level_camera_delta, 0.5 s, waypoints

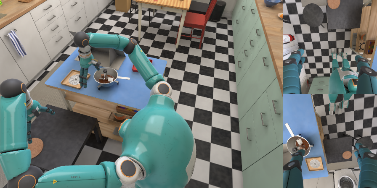R -262 705 729, 0 100 0, -39 0 -92, 126, tips 0 -75 146, 12 74 147, -12 74 147. L -416 688 399, -1 100 0, 38 0 92, 126, tips 0 75 145, 12 -74 147, -12 -74 147. Base. Camera 1031, 2 76 65, 100 -3 0

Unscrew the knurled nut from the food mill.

R499500500 L499501500 B512502482
